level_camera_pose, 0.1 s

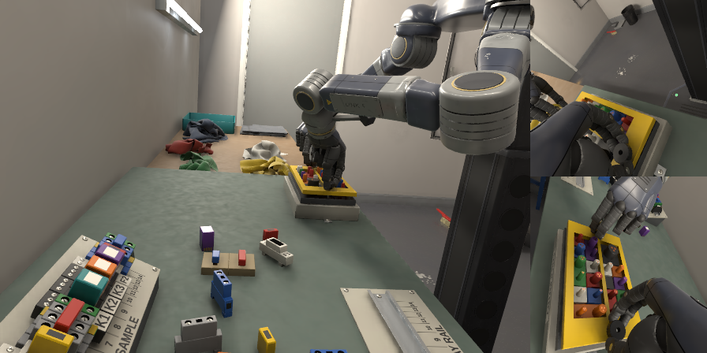R 159 241 1033, 1 100 1, -49 1 -87, 17, tips 14 31 124, 24 63 124, 6 65 124, -10 41 59, -21 39 54. L 169 241 831, 0 100 -1, -49 -1 -87, 17, tips 16 -31 124, 24 -63 124, 6 -62 124, -10 -40 62, -21 -40 56. Base. Camera 1179, 2 28 96, 100 -8 0
R540560508501600501451501413017t500500500i500500500m500500500r500500500l500500500 L542560458500600499451499413017t500500500i500500500m500500500r500500500l500500500 B500500500

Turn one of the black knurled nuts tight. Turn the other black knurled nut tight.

R540560508501600501420501440003t503510497i499497499m500496499r500501498l500501499 L543560458501600500420500440002t501474490i498512496m499511496r500500497l500500498
